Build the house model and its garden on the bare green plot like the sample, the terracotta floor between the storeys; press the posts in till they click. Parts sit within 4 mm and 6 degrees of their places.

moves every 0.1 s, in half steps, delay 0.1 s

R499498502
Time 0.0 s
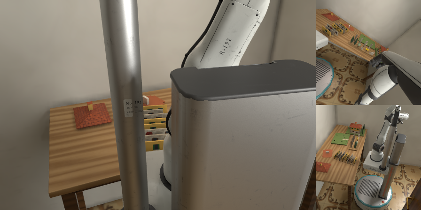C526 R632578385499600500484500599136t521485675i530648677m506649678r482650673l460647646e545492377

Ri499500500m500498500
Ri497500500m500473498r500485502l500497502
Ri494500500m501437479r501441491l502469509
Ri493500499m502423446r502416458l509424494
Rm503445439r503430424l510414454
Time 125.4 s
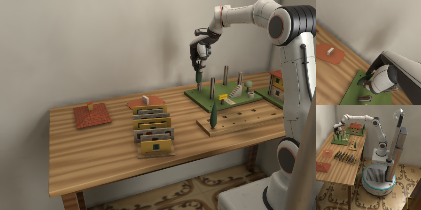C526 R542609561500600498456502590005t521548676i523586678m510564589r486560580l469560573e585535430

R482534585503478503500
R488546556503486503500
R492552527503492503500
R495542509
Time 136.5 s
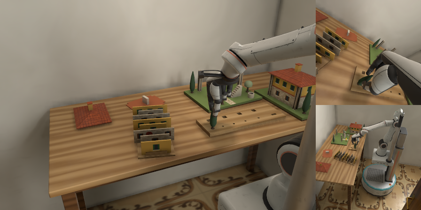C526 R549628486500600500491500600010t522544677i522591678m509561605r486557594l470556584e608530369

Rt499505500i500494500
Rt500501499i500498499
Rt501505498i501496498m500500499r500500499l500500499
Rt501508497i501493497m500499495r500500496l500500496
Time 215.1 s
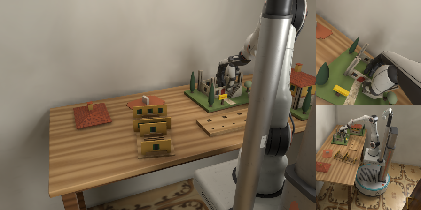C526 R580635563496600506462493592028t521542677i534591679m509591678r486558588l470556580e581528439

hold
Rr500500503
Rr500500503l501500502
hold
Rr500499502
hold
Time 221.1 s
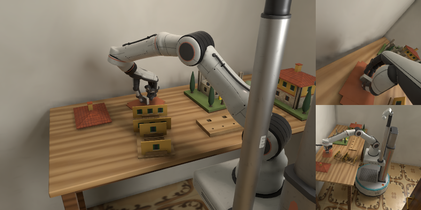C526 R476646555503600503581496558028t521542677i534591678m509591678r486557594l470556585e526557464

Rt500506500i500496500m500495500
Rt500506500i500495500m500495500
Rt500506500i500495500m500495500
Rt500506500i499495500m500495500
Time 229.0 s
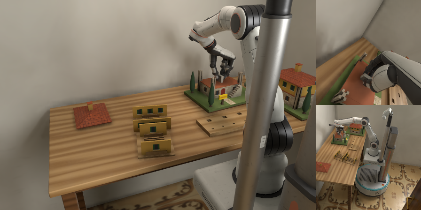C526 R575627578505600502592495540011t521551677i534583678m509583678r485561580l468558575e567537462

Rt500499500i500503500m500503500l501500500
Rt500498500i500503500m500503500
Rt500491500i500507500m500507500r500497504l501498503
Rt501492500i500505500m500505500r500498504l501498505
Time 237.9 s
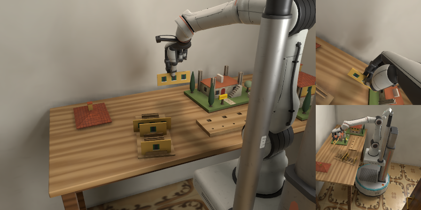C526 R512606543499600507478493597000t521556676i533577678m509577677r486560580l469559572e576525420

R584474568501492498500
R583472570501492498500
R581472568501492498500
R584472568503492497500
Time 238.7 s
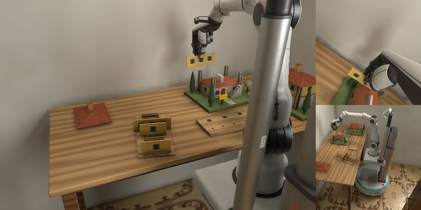C526 R548595574500600506466494594000t521556676i533577678m509577677r486560580l469559572e575528438

R582494567501494498500
R566516555501494498500
R542540534
R519546514
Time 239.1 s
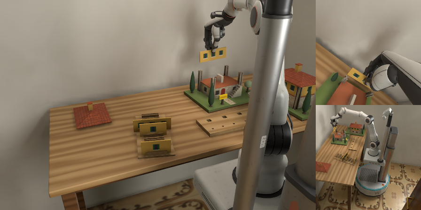C526 R565594589500600505460495592000t521556676i533577678m509577677r486560580l469559572e579532453

R506536502501500498500
R498520499
hold
hold
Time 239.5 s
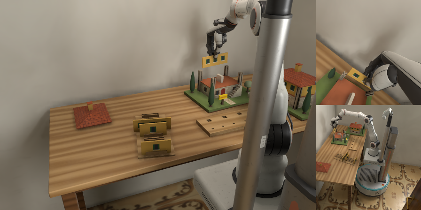C526 R568602591500600505460495591000t521556676i533577678m509577677r486560580l469559572e580534456

hold
R500498497
hold
R498498496
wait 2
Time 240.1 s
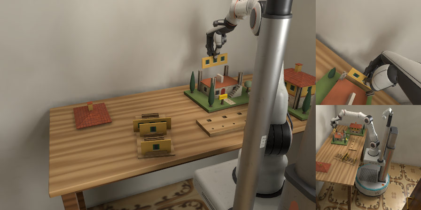C526 R568603591501600506460495591000t521556676i533577678m509577677r486560580l469559572e580534456

hold
Ri499492497m500494498r500501499l501499502
hold
hold
Rl501499501
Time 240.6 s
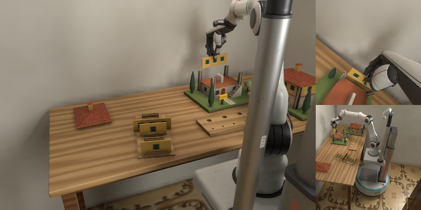C526 R567603591501600506460495591000t521556676i534577678m509578678r486561579l469559573e580533456

Rl501499501
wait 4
R500498497502502501500
R500500494504502501500
R500500494506502500500
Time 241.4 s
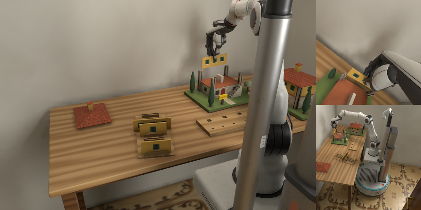C526 R567603591500600506460494592000t521556676i534577678m509578678r486561579l469558574e580533455

R500502494506504500500
R500506494504504501500
R501508496504502501500
R500506497
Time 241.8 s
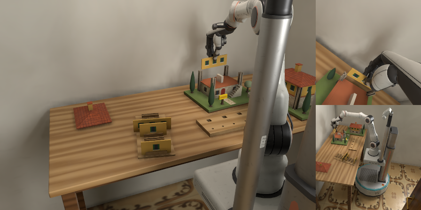C526 R567604590500599510463491592000t521556676i534577678m509578678r486561579l469558574e579532452

R501506498
R500506497
R500506497
R500504497
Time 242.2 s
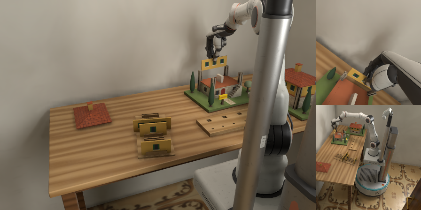C526 R567606590500599511463490592000t521556676i534577678m509578678r486561579l469558574e579532452

R500504497
R501504498500500503500
R501502498
hold
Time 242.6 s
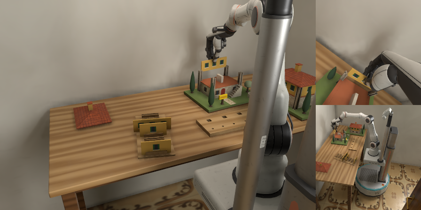C526 R567607590499599511463490592000t521556676i534577678m509578678r486561579l469558574e579532452

R500498497
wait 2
R501506498499500502500
R501518498
R501528498
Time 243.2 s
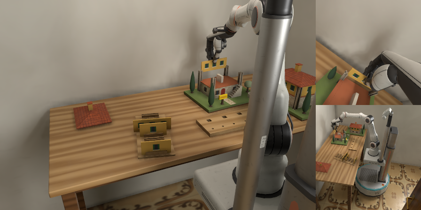C526 R567609590498599510463490592000t521556676i534577678m509578678r486561579l469558574e579532452

R501532498
R501534498
R500534497
R500526497
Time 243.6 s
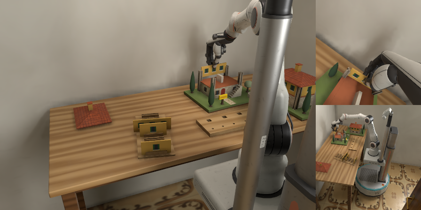C526 R567616590498599510463490592000t521556676i534577678m509578678r486561579l469558574e580533454

R500516497502500501500
R501506498
R501502496
R500500497
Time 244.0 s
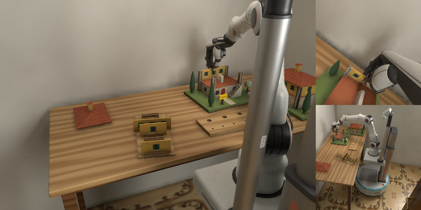C526 R567620590498599510463489592000t521556676i534577678m509578678r486561579l469558574e580533455

hold
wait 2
Rt501507498i499496499m500497499l500499501
Rt501500500i500499500m500499500l500500501
Rt500499500i500501500m500501500l500501500
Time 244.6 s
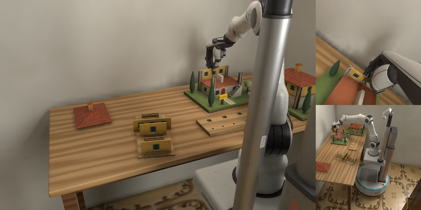C526 R567620590498599510463489592001t521555676i534577678m509578678r486561579l469557574e580533455

Rt500499500i500502500m500502500l501501500
Rt500499500i500503500m500503500l501500500
Rt500498500i500503500m500503500
hold
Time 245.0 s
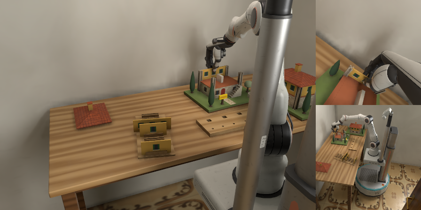C526 R567620590498599510463490592005t521553677i534579678m509580678r486561579l469558574e580533455

Ri500502500r500499502l501498503
Rt500499500r500497509l502497504
Rr500498506l501498507
Rr500496506l501500506
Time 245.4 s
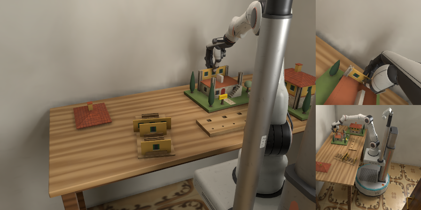C526 R567620590498599510463489592009t521552677i534582678m509582678r486559585l470555577e580533455

Rr500497505
Rl501500503
Rt500499500r500500503l500500503
R501488498r500501502l500500502
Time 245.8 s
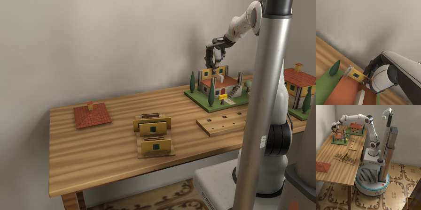C526 R567620590498599510463489592009t521552677i534582678m509582678r486555591l470555583e580533455

R503468497r500501502
R494446495r500501502
R480430493500502500500
R455434487
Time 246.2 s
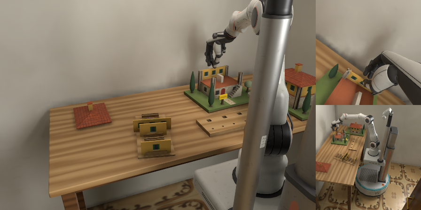C526 R566612590497599511463489592010t521551677i534582678m509582678r486557593l469556585e580532453

R426450478497504500500
R407472466497504500500
R400490460500504500500
R403504455500504500500
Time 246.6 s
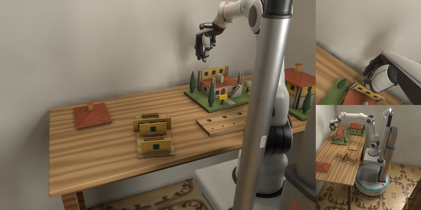C526 R550603585498600509466490594010t521551677i534582678m509582678r486557594l469556585e576530448

R405510451500504500500
R410510448500504500500
R410510442499504502500
R412508436499506502500
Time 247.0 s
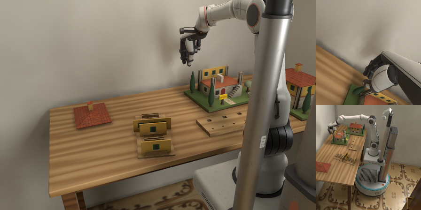C526 R529605574499599510469490595010t521551677i534582678m509582678r486557594l469556585e572528440

R416510432499506502500
R422510429499504502500
R426510424499504502500
R429510420499504502500
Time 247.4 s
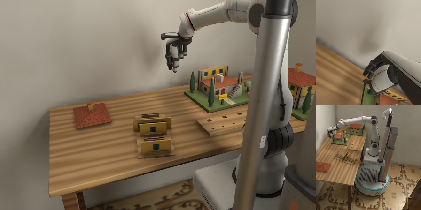C526 R510608559499599510473490596010t521551677i534582678m509582678r486557594l469556585e571527432

R434512418499504502500
R436512412497506503500
R443510410496506502500
R450510408497504500500
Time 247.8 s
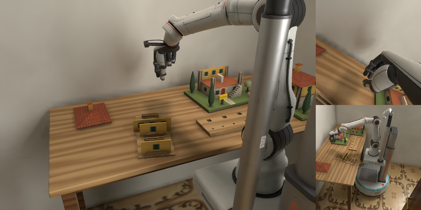C526 R495610541498599510477490597010t521551677i534582678m509582678r486557594l469556585e572526425

R454512404497504500500
R459514401496506502500
R464514399496506502500
R470514397497506500500
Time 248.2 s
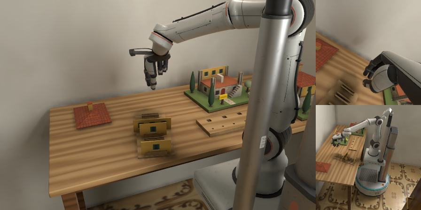C526 R485613519498599510481490598010t521551677i534582678m509582678r486557594l469556585e576525420

R477512395497506500500
R484514393494504500500
R492516394494504500500
R496522401496506499500
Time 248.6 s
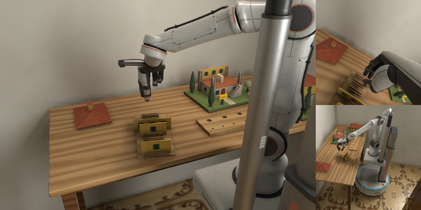C526 R480616496498599510485489598010t521551677i534582678m509582678r486557594l469556585e581526417

R501534408496506499500
R505544427
R507548456494502500500
R506542478
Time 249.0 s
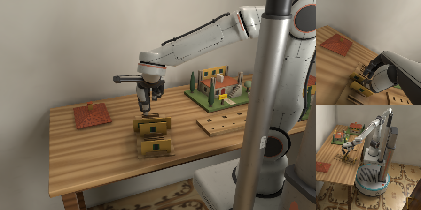C526 R480624478498599511489489599010t521551677i534582678m509582678r486557594l469556585e584526417

R504530493
R504516498
R503510500
hold
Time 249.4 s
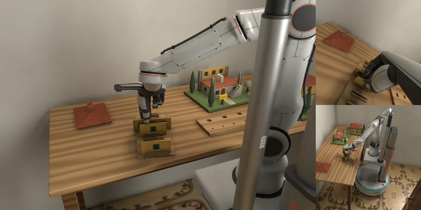C526 R481630476498600509489491599010t521551677i534582678m509582678r486557594l469556585e583526417

hold
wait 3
R503500503
R505500504
hold
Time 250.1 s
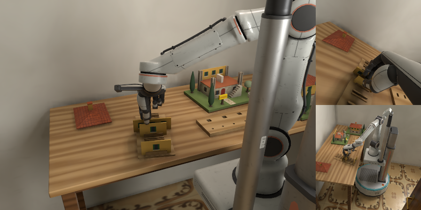C526 R481630477498600508489491599010t521551677i534582678m509582678r486557594l469556585e582526417

hold
hold
R502510504501500498500
R503520508
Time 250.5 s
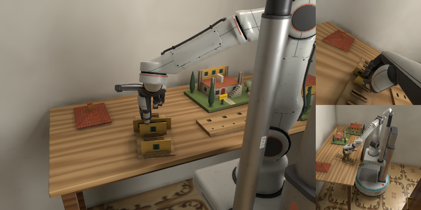C526 R481630477498600509489491599010t521551677i534582678m509582678r486557594l469556585e582526417

R503526505
R502524501500502500500
R502520501
R502514501
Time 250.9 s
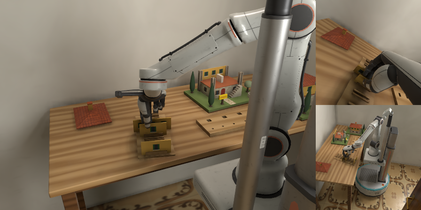C526 R481636478500600509490491599010t521551677i534582678m509582678r486557594l469556585e579525418

R503506500
hold
hold
hold
Rt500505500i500494500m500494500
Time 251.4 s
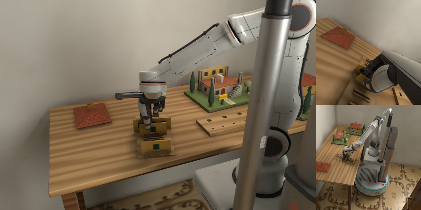C526 R481637478500600509490491599010t521551677i534582678m509582678r486557594l469556585e578525419

hold
Rt500505500i499494500m500494500
Rt501502499i499498499m500499499
Rt501508497i499497498m499497498r500501498l501500498
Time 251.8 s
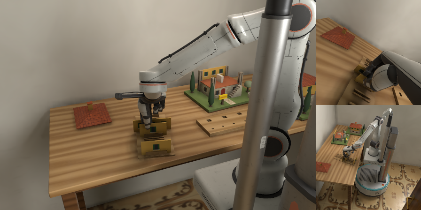C526 R481637478500600509490491599002t521553677i534577679m509577679r486557594l469556585e578525418

Rt502514495i499495497m499495496r500500496l501501496
R502494501t502515495i499494498m499494497r500500496
R502482501r500500496l501501496
R502466501m500493497r500500496l501501497
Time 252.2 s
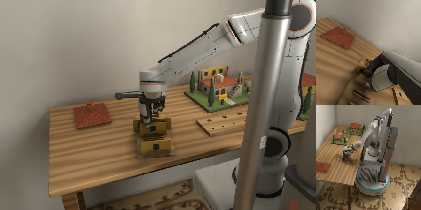C526 R481636478500600509490491599000t521555676i534577678m509577677r486557590l470556581e578525418

R503456503t501514496r500500496l501501497
R507442514500504500500r499501496l500501497
R514426533500510500500m499494497r499501496l500500497
R521426558500516500500i498493497r500501496l500501497
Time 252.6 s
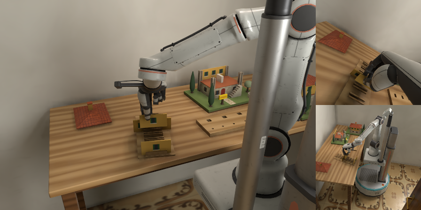C526 R482626480500600509492491599000t521555676i534577678m509577678r486558585l470558577e582526417

R531440580498522499500
R539458595498526499500r500501497l500501497
R543470599501526498500
R549478596501526498500i499494498r499502498l500501498
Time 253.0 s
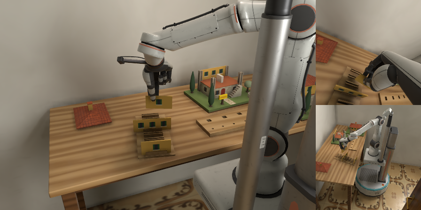C526 R489614498501600507509493599000t521555676i533576678m509577678r486558581l469559573e582526417

R552480596501528498500
R557480595501528498500
R560478595503526497500
R563478592503526497500
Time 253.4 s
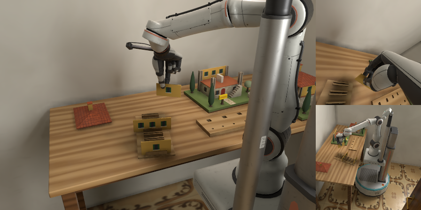C526 R501609519503600506528494596000t521555676i534577678m509577678r486560579l469560572e576525420

R565480589501526498500
R570480588501526498500
R571480586503524497500
R574480583503524497500
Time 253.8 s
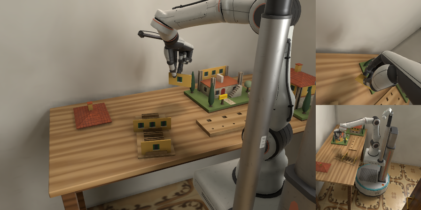C526 R515604538504600504546494589000t521555676i534577678m509577678r486560579l469560572e570526426

R576480580501524498500
R579480577501524498500
R583482575501524498500
R587482574501524498500
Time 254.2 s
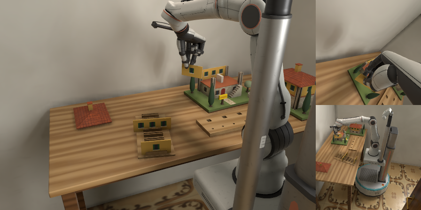C526 R531600555505600502561495579000t521555676i534577678m509577678r486560579l469560572e566528435

R587480571503524497500
R588480566503522497500
R589482562501522498500
R593482560501522498500
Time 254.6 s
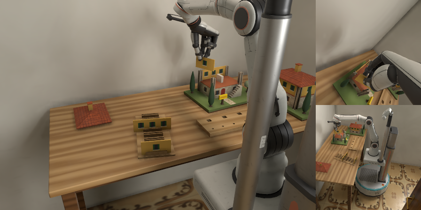C526 R550596571506600501574495567000t521555676i534576678m509577678r486560579l469560572e565531446

R593482558501522498500
R594480553501522498500
R600482550501522498500
R597490545501520498500
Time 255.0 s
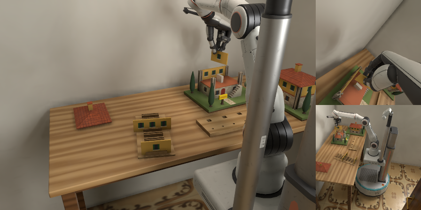C526 R571592583506600500584495554000t521555676i534576678m509577678r486560579l469560572e567536459

R598504543501520498500
R580524533500518497500
R551544521500512497500
R523546510
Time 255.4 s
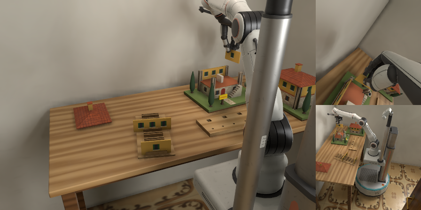C526 R590595592506600498591496541000t521555676i534577678m509577678r486560579l469560572e571543471

R507536501
R500520497503500500500
hold
R500500497500500500500
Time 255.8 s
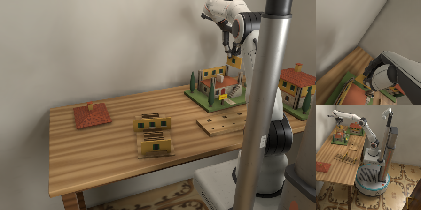C526 R592602593506600499591495540000t521555676i534577678m509577678r486560579l469560572e572544473

hold
Rt500514495r500502500
hold
hold
R498496496
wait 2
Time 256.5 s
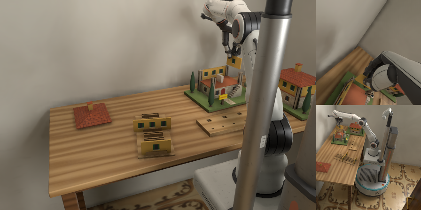C526 R592602592506600498591495540000t521555676i534576678m509577678r486561580l469560572e572544472

hold
Rl501499502
hold
hold
Rl501499501
Rl501499501
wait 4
R500500497500500497500
R498500496502500494500
R500502494502500494500
